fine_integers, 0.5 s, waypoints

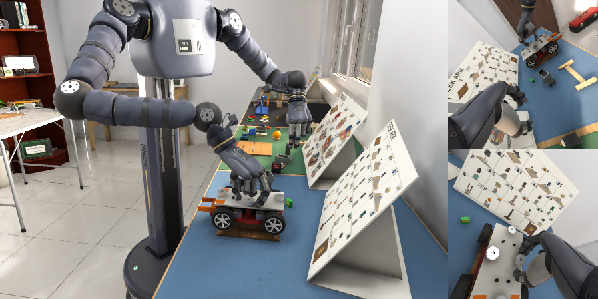R 556 -177 855, 0 0 -100, 95 30 0, 37, tips 15 21 124, 24 73 125, 7 73 125, -10 40 66, -22 39 59. L 449 169 895, 0 0 -100, -67 74 0, 37, tips 14 -20 125, 23 -73 125, 7 -73 125, -10 -40 66, -21 -39 59. Base. Camera 996 -687 1216, -68 66 -33, 70 72 0
55617,-17678,85470,18561,25309,28,3677,1458,2102,12410,2415,7257,12504,665,7300,12526,-978,4004,6566,-2158,3923,5914,44929,16881,89517,-11213,29319,3,3726,1445,-2035,12450,2338,-7259,12533,658,-7263,12512,-961,-4013,6559,-2138,-3889,5949,0,0,0

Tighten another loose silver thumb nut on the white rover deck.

55533,-17654,85356,18575,25306,25,2723,1458,2902,12410,2415,6557,12504,665,6500,12527,-982,4000,6557,-2141,3919,5926,44925,16887,89517,-11213,29320,0,3747,1454,-2025,12452,2335,-7254,12535,660,-7268,12509,-963,-4016,6573,-2118,-3889,5951,-1,-8,0
